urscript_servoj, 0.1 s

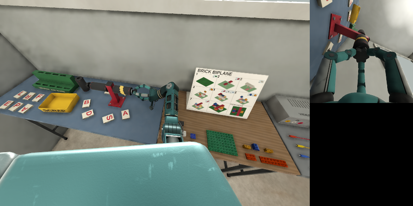R joints -80 44 61 51 -100 -70, -54 571 146, -96 27 0, 3 11 99, 32, tips 0 -24 151, 20 12 151, -22 12 152. Torso joints 565. Base. Head 86 52. Camera 35 75 653, 4 61 -79, 100 -7 0
servoj([-1.3976, 0.7734, 1.0686, 0.8976, -1.7403, -1.2132])
rq_move(201)
set_thumb([0.000, -0.024, 0.151])
set_index([0.020, 0.012, 0.151])
set_middle([-0.022, 0.012, 0.152])
set_torso([0.565])
set_base([0.000, 0.000, 0.0000])
set_head([1.5007, 0.9068])

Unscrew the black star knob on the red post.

servoj([-1.4014, 0.6384, 1.3136, 0.8337, -1.4791, -1.5370])
rq_move(227)
set_thumb([0.000, 0.002, 0.137])
set_index([-0.012, -0.006, 0.128])
set_middle([0.012, -0.008, 0.127])
set_base([0.000, 0.000, -0.0001])
set_head([1.4995, 0.9069])
